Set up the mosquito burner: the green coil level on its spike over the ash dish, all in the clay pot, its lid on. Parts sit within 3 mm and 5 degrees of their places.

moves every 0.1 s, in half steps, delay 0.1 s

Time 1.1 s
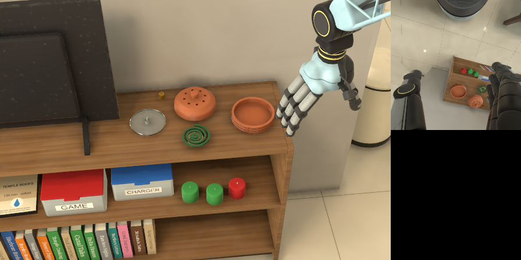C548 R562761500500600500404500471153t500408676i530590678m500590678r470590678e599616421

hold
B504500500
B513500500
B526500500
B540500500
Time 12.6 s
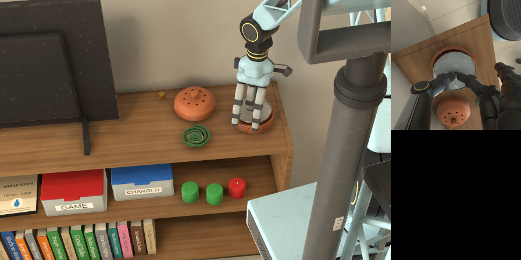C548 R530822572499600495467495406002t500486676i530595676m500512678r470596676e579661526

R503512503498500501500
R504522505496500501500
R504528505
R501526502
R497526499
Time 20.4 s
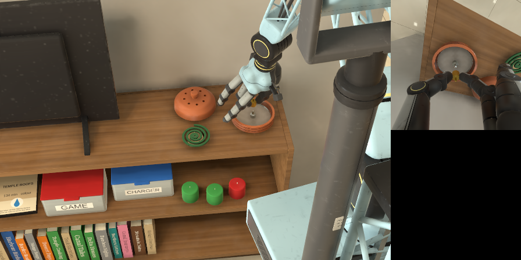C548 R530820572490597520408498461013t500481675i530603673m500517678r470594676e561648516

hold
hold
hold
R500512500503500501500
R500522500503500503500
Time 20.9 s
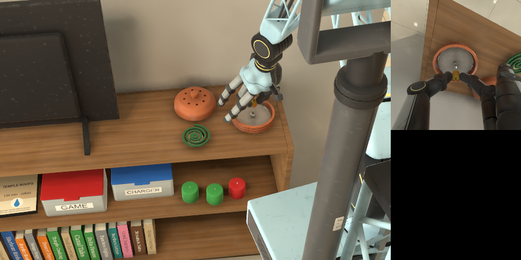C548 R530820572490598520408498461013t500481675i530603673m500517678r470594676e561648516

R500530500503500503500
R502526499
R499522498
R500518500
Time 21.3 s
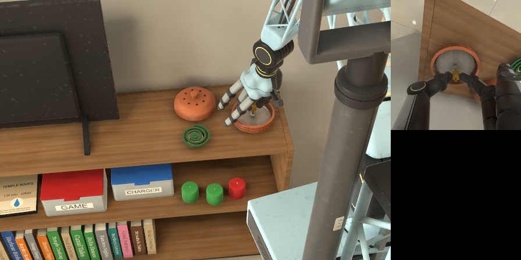C548 R530825572488597522408498461013t500481675i530603673m500517678r470594676e558651518

R500518500
R502516499
R500510500
R500502500
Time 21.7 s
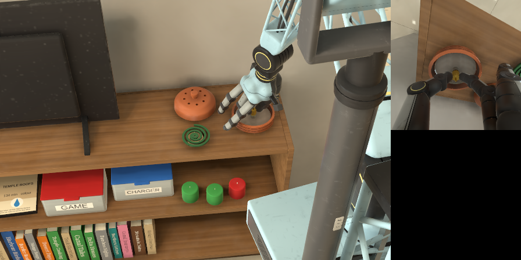C548 R530829572488597522408498461013t500481675i530603673m500517678r470594676e556654520

hold
hold
R501500502t500507498i500504498m500489496
R501502502t500502499i500501499m500496499
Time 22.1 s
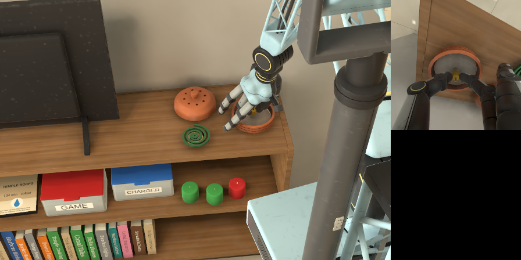C548 R530829572488597522408498461013t500481675i530603673m500517678r470594676e556654520

Rt500499500i500501500m500501500
Ri500499501
Rt500499500m500501500
Rt500499500
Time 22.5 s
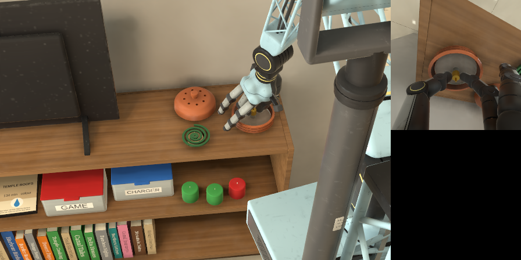C548 R530829572488597522408498461016t500480676i530604673m500518678r470594676e556655520

Rt500497500i500502499m500503500r500504498
R500496500t500498500i500503498m500502500r500506498
R500480500t500495500i500505497m500505500r500508496
R495462497t500493500i500509494m500507500r500514492
R473450488497506499500t500490500i500511492m500510500r500516490
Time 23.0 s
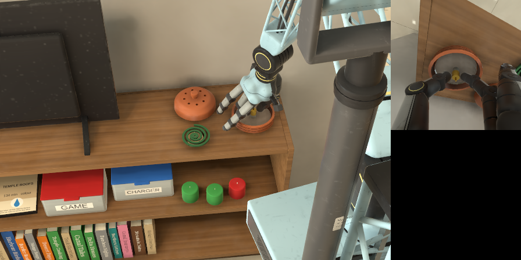C548 R530828572488597522408498461021t500477676i530605672m500521678r470600674e557654519

R448452474493510498500t500488500i500515488m500511500r500515490
R422468466489514497500t500487500m500512500r500512492
R410488459486516496500t500487500i500510492m500512500r500509494
R403500457486516496500t500487500i500508493m500512500r500507495
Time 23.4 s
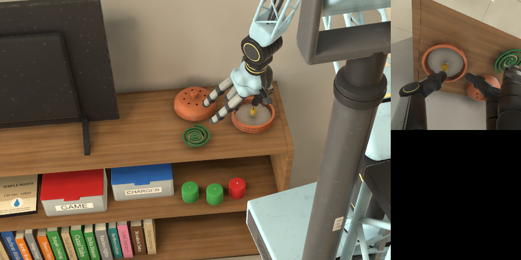C548 R521819568490598519406497467045t500465676i530616665m500533678r470617663e553647513

R402502455486516496500t500487500i500508493m500512500r500504496
R405500457486518496500t500487500i500505496m500512500r500502498
R405502459486518496500t500487500i500505496m500512500
R410510459486516496500t500488500i500502498m500512500
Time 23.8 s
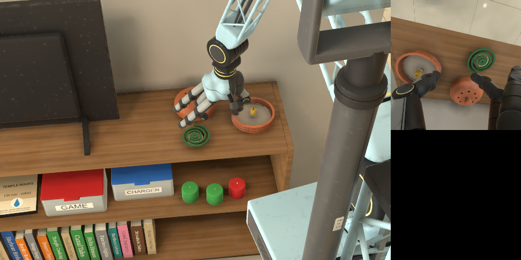C548 R502819558495599510402497479073t500451676i530623659m500547678r470623658e539649510

R422520466488514495500
R452530480491512497500i500501499
R478530490493510498500
R499522498
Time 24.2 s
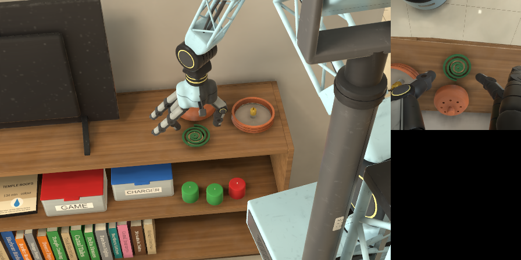C548 R486823551499600502401499490095t500440676i530623659m500558678r470625657e528654509

R500512500
R500506500499500503500
hold
hold
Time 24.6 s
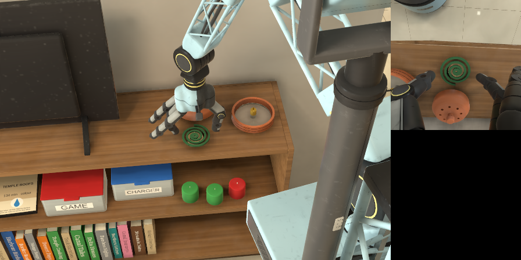C548 R485826551499600500400499493096t500440676i530624658m500558678r470625657e527657511

hold
hold
hold
hold
R498512501
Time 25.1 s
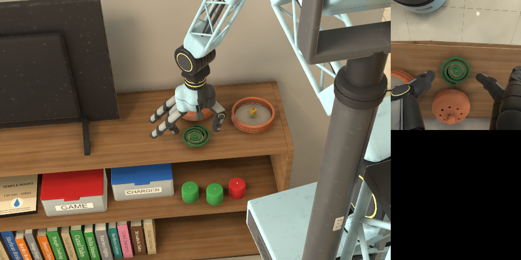C548 R485826551498600500400498493096t500440676i530624658m500558678r470625657e528657511

R498526501t500503500i500501499m500499500
R500534500t500506500m500496500
R500532500502500499500
R500520500t500503500m500495500
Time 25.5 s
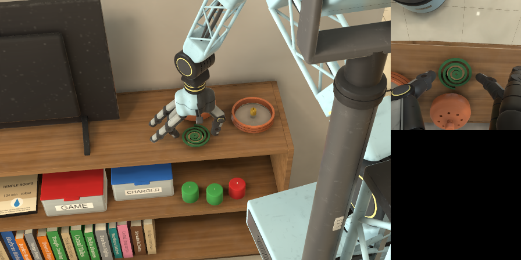C548 R485831551498600500400498493091t500443676i530623659m500557678r470625657e527660513

R497510499t500502500m500495500
Rm500495500
Rt500504500m500495500
R502500499t500504500m500495500
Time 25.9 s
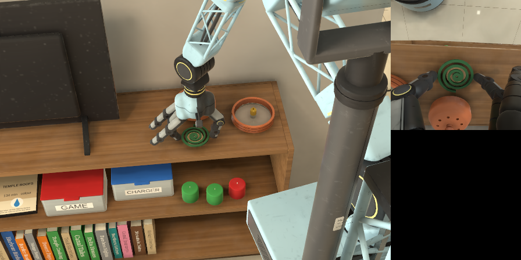C548 R485833551498600500400498493084t500445676i530623659m500551678r470625657e525662513

Rt500501500m500499500
Rt500503500i500501499m500493499r500498502
Rt500507500i500497502m500487499r500493506
R500496500t500510499i500493506m500484498
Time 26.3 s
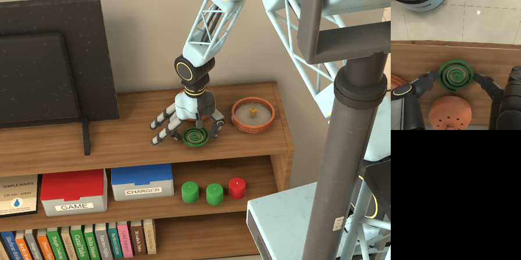C548 R485833551498600501400498493081t500446676i530622659m500550678r470624658e525662513

R503480501i500491507r500492506
R510462505t500512499i500493505m500484498r500492506
R540454519i500494504r500492506
R572458534i500494504r500492505
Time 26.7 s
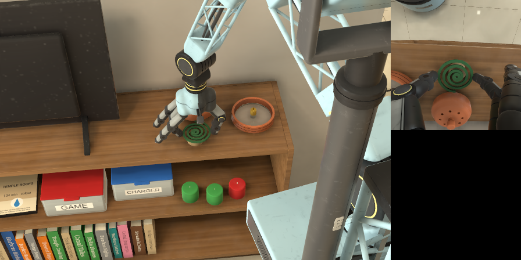C548 R486828552498600501400498493079t500447676i530611668m500549678r470614665e527659512

R597472547i500494504r500492505
R602484550i500494504r500492505e576488522
R604492549i500496502r500492505e577494524
R604492549r500492505e576496522
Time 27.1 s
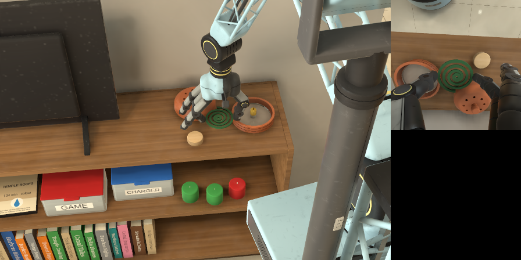C548 R506823561498600501400498493079t500447676i530605672m500549678r470605671e541654515

R601492548e576498520
R593494544i500497501e569502518
R572500534i500496502r500499500e550504514
R546502521
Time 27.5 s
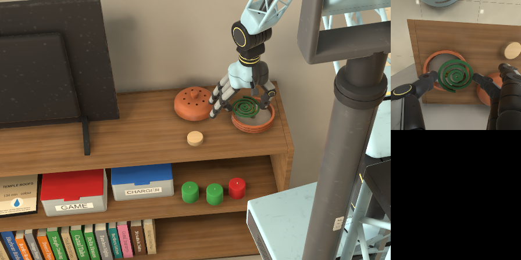C548 R526822570498600500400498493079t500447676i530602673m500549678r470598675e556654519

R522504510499498498500i500495502
R510500505r500498501
hold
R501500502i500498501r500497501
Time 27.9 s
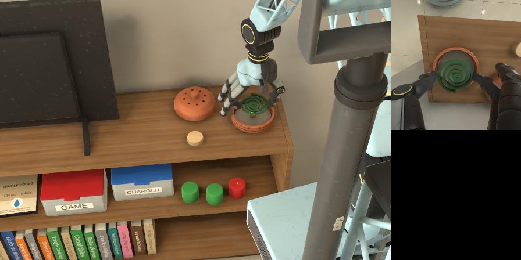C548 R530822572499600500400499492079t500447676i530596676m500549678r470597675e561655521

hold
R500500500
hold
hold
hold
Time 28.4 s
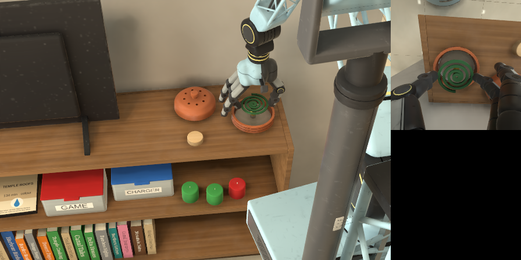C548 R530822572499600500400499492079t500447676i530595676m500549678r470595676e560655521

hold
R500506500
R502514499
R502518499
R500516500
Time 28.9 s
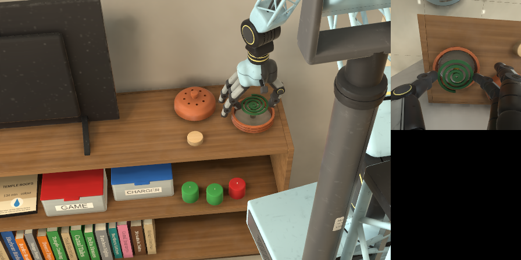C548 R530824572499600500400499492079t500447676i530595676m500549678r470595676e560656521

R498512501
R500512500
hold
hold
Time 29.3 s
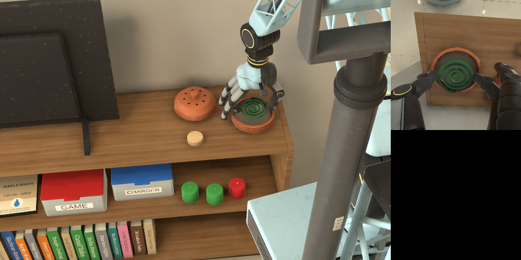C548 R530827573499600500400499492079t500447676i530595676m500549678r470595676e559658523

hold
R500500500t500509499m500488499
Rt500503500m500496500
Rt500499500m500501500
hold
Rt500499500
Rt500499500m500501500
Rt500497501m500502500
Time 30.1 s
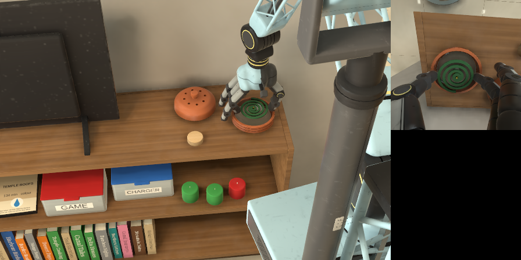C548 R530827573499600500400499492083t500445676i530595676m500551678r470595676e559658523

Rt500489501i500510495m500508500r500510495
Rt500485501i500517491m500510500r500517491
Rt500481500i500520488m500512500r500517490
Rt500488499i500516489r500516489
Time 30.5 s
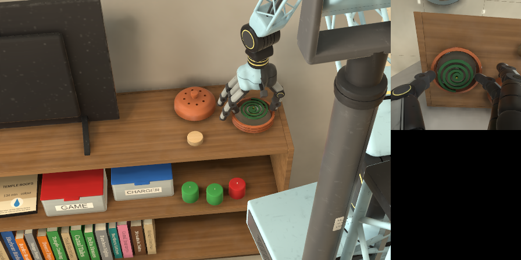C548 R530827573499600500400499492097t500438677i530603673m500557678r470603672e559658523

Rt500494499i500513490m500504500r500514489
Rt500500499i500510492r500511491
Rr500507494
Rt500503500i500504497r500504497
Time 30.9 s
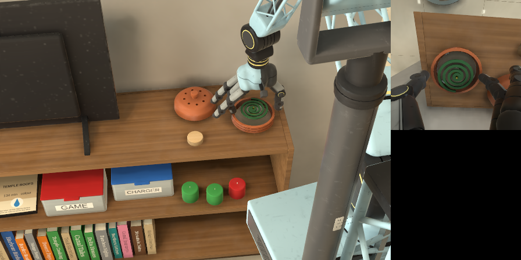C548 R530827573499600500400499492115t500426676i530621660m500564678r470620660e559658523

Rt500502500
R500496500t500503500
R500480500t500503500
R494460502t500503500
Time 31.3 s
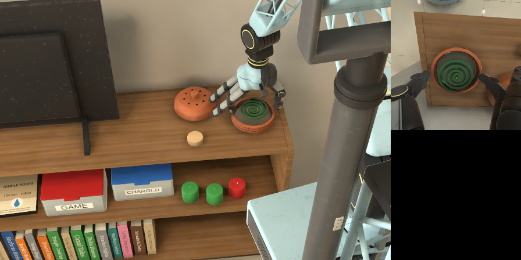C548 R530827572499600500400499492112t500429676i530625657m500564678r470625657e559658523

R468446510501500502500t500503500
R437448520t500502500m500499500
R410464528499500503500t500505500m500495500
R398484530t500507500m500492500
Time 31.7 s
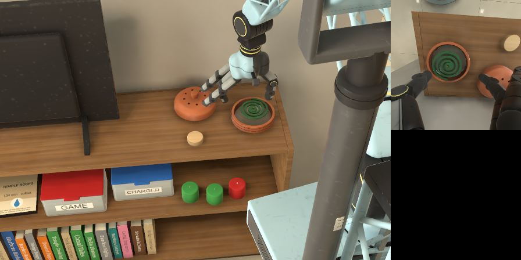C548 R522816575498600500400498492109t500432676i530625657m500564678r470625657e559653519

R393498532499500503500t500510500m500489500
R391500532t500510500m500489500
R396500530501500502500t500508500m500488500
R404500528501500504500t500506500m500488500
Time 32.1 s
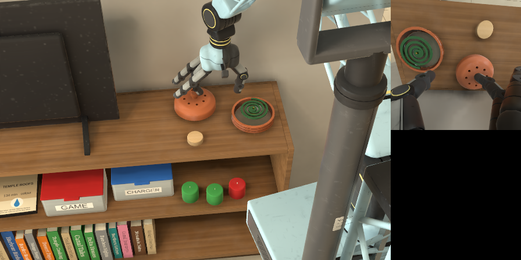C548 R500815582497600499400497492088t500441676i530625657m500552678r470625657e549659521

R425500521t500506500m500488500
R452500515t500507500m500488500
R473500508t500509500m500488500
R489500504t500510500m500488500
